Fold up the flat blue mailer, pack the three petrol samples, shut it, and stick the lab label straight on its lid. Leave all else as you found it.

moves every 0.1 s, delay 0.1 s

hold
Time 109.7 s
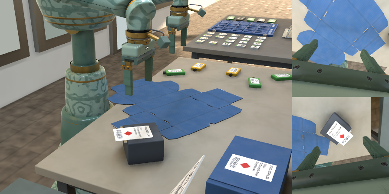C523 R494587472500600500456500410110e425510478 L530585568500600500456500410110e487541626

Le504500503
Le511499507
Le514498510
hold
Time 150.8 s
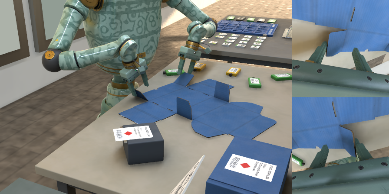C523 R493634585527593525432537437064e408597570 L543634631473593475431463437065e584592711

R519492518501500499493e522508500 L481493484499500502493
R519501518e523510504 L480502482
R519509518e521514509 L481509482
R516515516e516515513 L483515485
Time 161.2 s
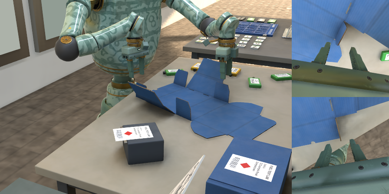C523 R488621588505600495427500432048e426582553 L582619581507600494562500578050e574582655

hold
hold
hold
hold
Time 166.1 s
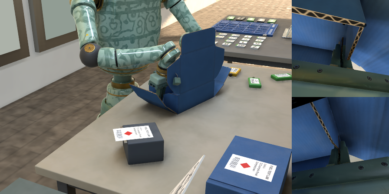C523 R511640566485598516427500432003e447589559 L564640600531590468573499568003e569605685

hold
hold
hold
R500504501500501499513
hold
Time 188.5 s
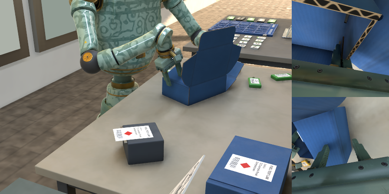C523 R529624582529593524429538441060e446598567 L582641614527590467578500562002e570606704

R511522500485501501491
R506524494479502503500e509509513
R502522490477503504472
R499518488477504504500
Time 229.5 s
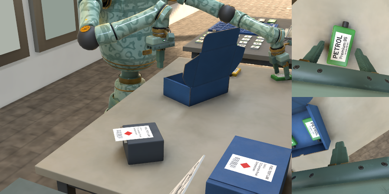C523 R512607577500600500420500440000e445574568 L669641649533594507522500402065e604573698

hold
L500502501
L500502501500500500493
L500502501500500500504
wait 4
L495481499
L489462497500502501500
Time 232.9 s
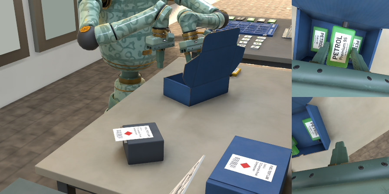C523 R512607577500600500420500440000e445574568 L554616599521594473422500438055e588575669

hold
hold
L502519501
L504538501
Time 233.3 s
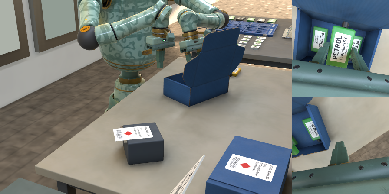C523 R512607577500600500420500440000e445574568 L554616599521594473422500438055e589575669

L503545501
L501543501
L499534501
L499523501
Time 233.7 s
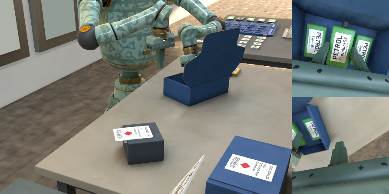C523 R513607577500600500420500440000e445574568 L556634599521594473422500438055e585585674

L500513500
L500507500500500500510
L500503501500500500507
hold
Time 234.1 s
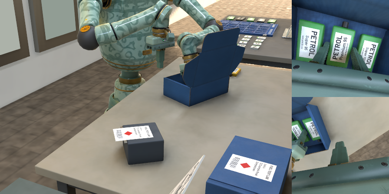C523 R513607577500600500420500440000e445574568 L556641599521594473422500438057e583588675

hold
hold
hold
R509498482503499502500e509491497 L500473500
R519497463507499504500 L501449501
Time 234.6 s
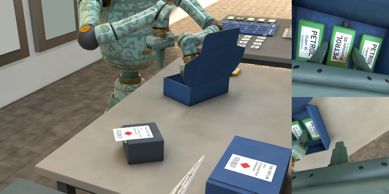C523 R513607576499600501420500440000e445574568 L556640600521594473422500438062e583588675

R523496456508499504500 L507448505502500501500
R523496456508498504500e533483501 L514457511503500502489
R522496457507498503500 L524472521505500504500
R521496460506499503500 L533485528507500506485
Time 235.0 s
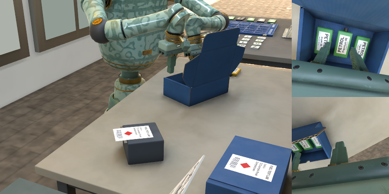C523 R523605556492599514421502439000e457567567 L560619603519595475422499438051e590579674

R514497475504499502500 L540493533508499507500
L544497537509499507485
L546498539509500507500
L546497539509500508487e516492540
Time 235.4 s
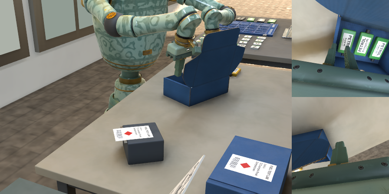C523 R527604548489598519422504438000e470562570 L578617618509599487422499437021e601573689

R500500500 L545496532509500508500
L543493521509500508493
L538487501510500508500
L534481482510500507500
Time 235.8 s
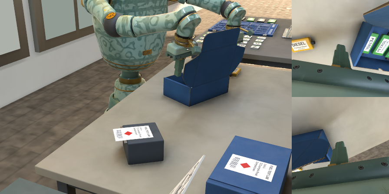C523 R528604548490598518422504438000e469562570 L598614629496600500422497437000e606568702

L530479471508500506500
L526479466507500506500
L520482471506500504500
L509489485503500501500
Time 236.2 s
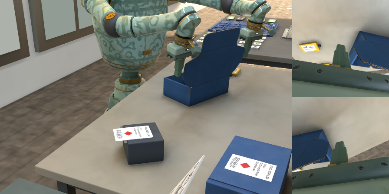C523 R528605547490598518422503438000e469562570 L611605617485598513422496437000e603559683

hold
hold
hold
L499500499500500500500
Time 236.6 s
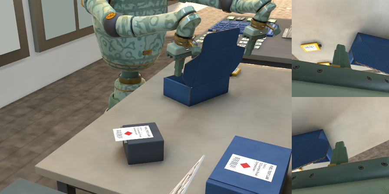C523 R528605548490598518422503438000e470562570 L612604615484598514422497437000e600556676

hold
R498499501
hold
hold
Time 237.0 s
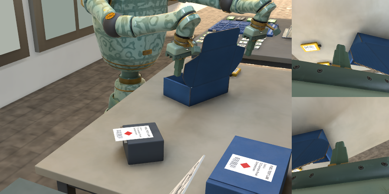C523 R527604547490598518422503438000e469562570 L612604615484598514423496437000e600556676

hold
R506499507499500499500 L492500496499500499500
R512499512 L485499492
R510498512 L486499494499500499500
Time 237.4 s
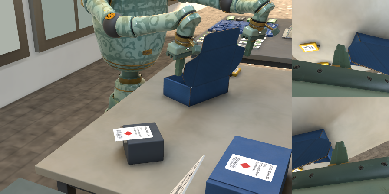C523 R529604549491598518422504438000e469562570 L610604613485598513422497437000e600557676

R504498510 L489498498
R499497514500500499500 L487498504499500501500
R497496519501500498500 L483497507498500503500
R497496522502500497500 L479496508
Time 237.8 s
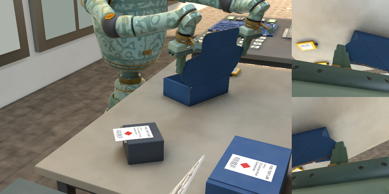C523 R529604553491598517421503438000e468562570 L605603614485598512423496437000e601557678

R497496524503500497500 L477496508499499502500e505504512
R499497527 L474496506499499503500
R501497529502500499500e495505500 L471497504498499503500
R507497530502500498500 L469497499
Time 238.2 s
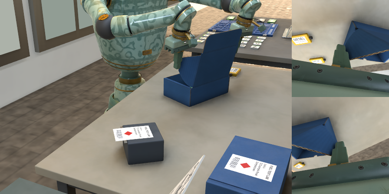C523 R528602564494598519422507438000e463563568 L595601617482598510423492436000e603558683

R512497530502500498500 L468497494499500502500
R517498527 L470498488
R518498520 L477498486
R503499504 L496499499
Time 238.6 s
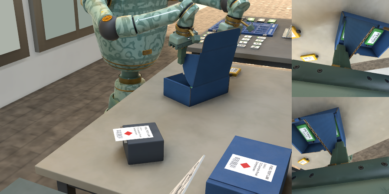C523 R534601576496598521422510439000e465565569 L582601613480598508424490436000e602558681

R484499487e485502495 L516499514
R475500474e478503493 L530500519
R477497469e480499494 L535501516500500501500
R487478472496500497500e487487493 L532501512500499503500
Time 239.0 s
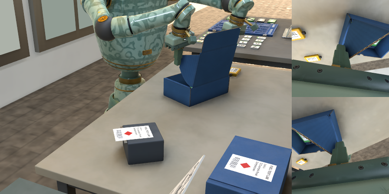C523 R528601569497598521422510439000e462565568 L591601618480598508424490436000e604558685

R499456480492500494500e494474492 L525499507499499505500
R512445490492500492500e505469495 L518499501498498507500
R523446499495501492500e516470500 L513500493497498508500
R534451505498501493500 L507502484496498509500
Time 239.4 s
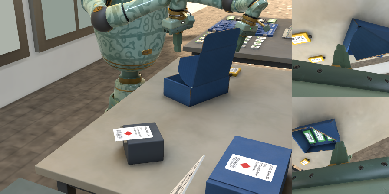C523 R530582561506599512423512438000e459556565 L601601620471595505427481435000e605558688

R542457508500500493500 L503502480496497510500
R549467510501500494500 L501501487498498506500
R553477512501500496500
R555489513
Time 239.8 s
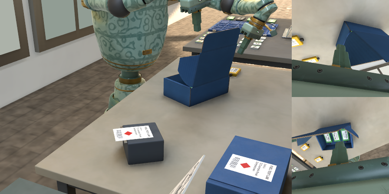C523 R549565565515598513424520439000e474543570 L602602613460592501431470434000e602559682

R554498514500500499500
R535502511
R513502505
hold
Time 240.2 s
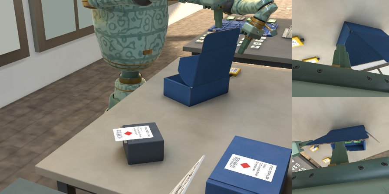C523 R568564570515598513424520438000e495535586 L603602614460592501431471434000e602559682

hold
hold
hold
hold
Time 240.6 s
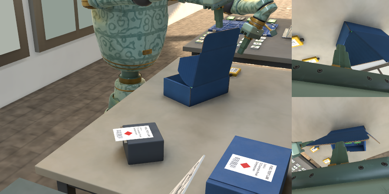C523 R568564569516598513424521438000e495535586 L602602614460592501431471434000e602559682

R500500501 L499500501
L500500501
hold
hold
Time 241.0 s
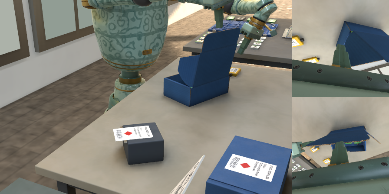C523 R568564570516598513424521439000e496535586 L603602614460592501431471434000e602559682

hold
R499502501
R499508501
R498511500500501500500
R498508500
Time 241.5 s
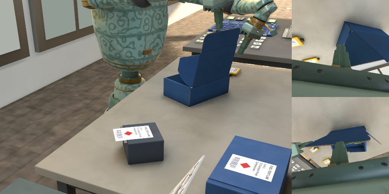C523 R568567570516598513424521439000e495537586 L603602614460592501431471434000e602559682

R499504500
R500502501
R500502501
hold
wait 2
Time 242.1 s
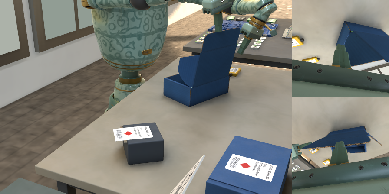C523 R568568570516598513423521439000e494539585 L602602614460592501431471434000e602559682

R494500507
R488499515
R483499520
R480500524
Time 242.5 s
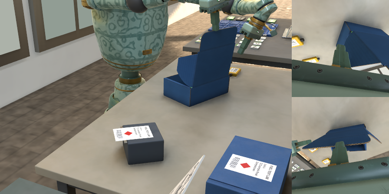C523 R564567574516598512423521439000e491541581 L602602614460592501431471434000e602559682

R479503526
R479506526
R480508525
R482511522
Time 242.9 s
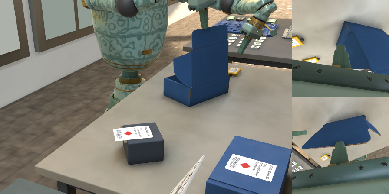C523 R556568585517598512423521439000e482544574 L602602614460592501431471434000e602559682

R487513515e491513495
R493514507
R499518501
R501522498
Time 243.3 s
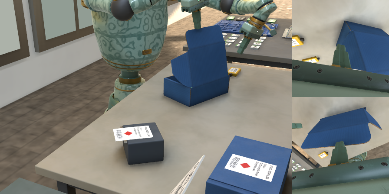C523 R551570591517598513424521439000e477547572 L602602614461592501431471434000e602559682

R498526502
R494526507
R493528508
R496531505e495528503
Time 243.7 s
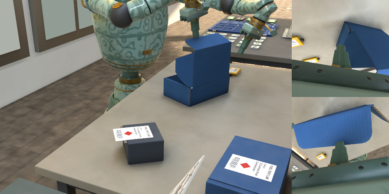C523 R549580592516598513423521439000e476553571 L602602614460592501431471434000e603560682

R500533499
R504531495 L500500500
R507527492
R508522490
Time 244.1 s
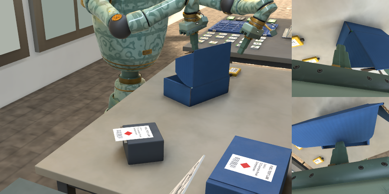C523 R550594592516598513423521439000e474564573 L602602614461592501431471434000e603559682

R509517489
R506512491 L499500502
R490498505499500500500 L497498509
R471485518498500502500e482492488 L495497515
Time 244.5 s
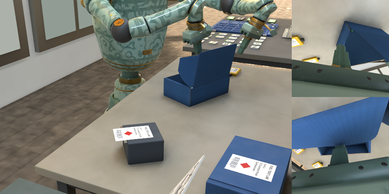C523 R552600588516598513423520439000e476569575 L602602615461592501431471434000e603560683

R460483511497500503500e475488484 L495497511
R457488496498500503500e468488482 L497499504500501501500
R457495479500500503500e461493484
R457499468502500503500e458497488
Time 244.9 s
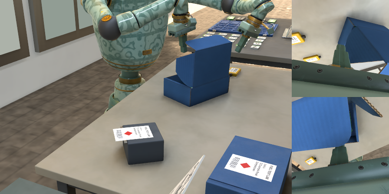C523 R536594590513599509423516438000e465565569 L601601618460592501430470435000e605560688

R459504463504500503500e459501492
R464508461506500503500e465504495
R478510461509500503500e480505499
R493512463511501502500
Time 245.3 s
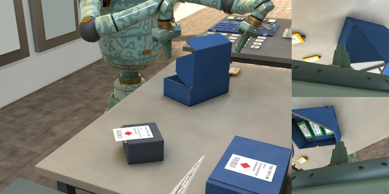C523 R519597573509598517422518440000e447565565 L601601618460592501430470435000e605560687

R514512467515502501500
R528510473517502501500
R521506485511501500500
R508502496
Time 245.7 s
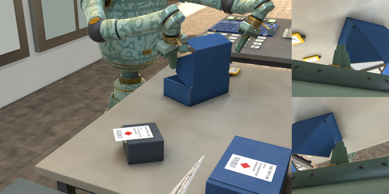C523 R526601559508592539420529447000e455566567 L601601618460592501430470435000e605560687

hold
hold
hold
hold
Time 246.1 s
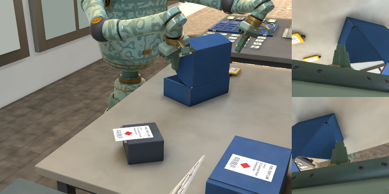C523 R526602559509591540421530447000e457566567 L601601618460592501430470435000e605560687

L500500500
hold
R500499500
hold
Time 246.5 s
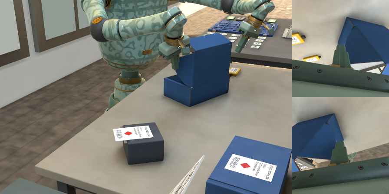C523 R526602559509592539421530447000e457566567 L601601618460592501430470435000e605560687

L500499500
hold
R504500504501500501500 L494499496501499501500
R513499511503500503500 L484500490504499503500
R516499516505499505500 L480500489506500504500
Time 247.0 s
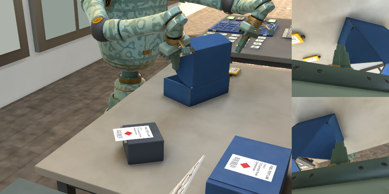C523 R527602560508591540420530447000e458565567 L600601617459591501431470434000e604560686

R510499517507500506500 L480500495506500505500
R506499518507500505500 L481499499506500505500
R506499519506500504500 L481499498506500505500e494502488
R509500518504500503500 L481499494504500504500
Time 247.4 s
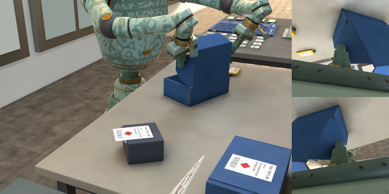C523 R532602567501587548418528450000e466563569 L592601614453588510433472431000e601558679

R513500515502500502500 L482499491
R509503515500500500500 L483503495
R500510517499500499500e493516503 L483510504499500499500
R492515519497500497500 L483515512497500497500
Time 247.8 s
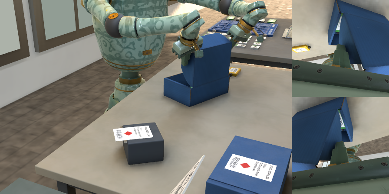C523 R537602574498586551418527451000e471563571 L584602611450586513434472430000e599560676

R487517520494500494500 L483517516493500495500
R486516518492500493500 L485516518491500494500
R488514516490500492500 L487514516490500493500
R490514513490500492500 L489513513490500493500
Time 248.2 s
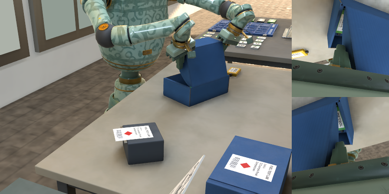C523 R532609582504590544420529448000e460573571 L577609618457590505432471433000e603567687

R491514512491500492500 L491514511491500493500
R492514510492500493500 L492515509491500493500e499518522
R493514509492500493500 L493515508491500493500e497518520
R495514507492500493500 L494514507492500494500
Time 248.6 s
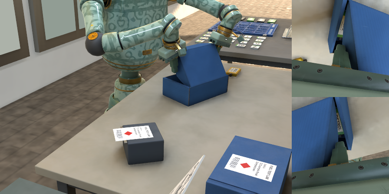C523 R528615587515594530423530444000e450582572 L573615622468594491429470437000e603574698

R496512505493500494500e487518510 L496513505493500494500
R497509503495500496500 L497509503495500496500
hold
L499501500499501500500
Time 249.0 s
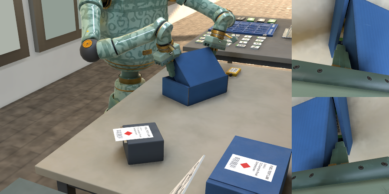C523 R526621589524595519426531441000e444589576 L571620625476595481426469440000e602579705

hold
L500500500500500500500
R494492498497493500500
R483477494492480502500
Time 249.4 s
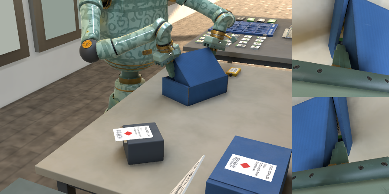C523 R526621589524595519426531441000e444589576 L571620625476595480426469441000e602580705

R479468492489470503510
R484468493489466502500e503475486
R490471495490463502522e508479490
R494473496490461502500e512479491
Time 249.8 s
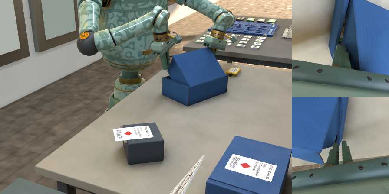C523 R519609586515598513455518413010e443579570 L571620625476595480426469441000e602580705

R498475498491461502523e514479492
R500476500493462503500e515475493
R503478503494464504536e516468492
R507481507494467504500e519468494
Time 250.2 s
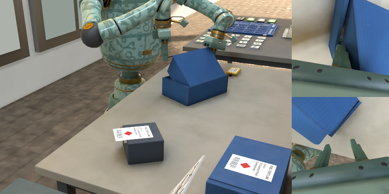C523 R518598585506600506512505401051e449569567 L571620625476595480426469441000e602579705

R515487513496473503526e525476499
R525492521497479502500e533483504
R532499526498486501500e539490509
R536504530500491500500e541500515
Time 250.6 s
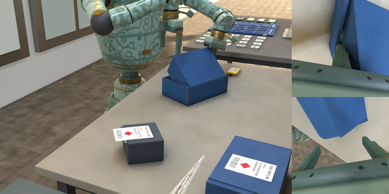C523 R525592591500600500552500415107e461558566 L571620625476595480426469441000e602579705

R536511532501494499500e540510520
R534520531500496499500e536518523
R526526522500498499500e525524521
R513527508e508526514
